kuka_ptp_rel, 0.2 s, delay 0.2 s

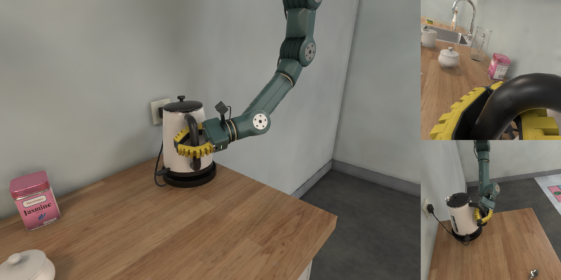R joints 9 -17 5 67 -149 -32 -58, 406 -73 159, 90 -41 -12, -29 -79 54, 0. Torso joints 622. Base. Camera 738 407 422, -63 -67 -40, -71 70 -4

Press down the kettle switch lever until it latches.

PTP_REL {A1 -0.37, A2 -0.20, A3 0.23, A4 0.05, A5 1.07, A6 0.20, A7 -1.35}
GRIP(0.1)
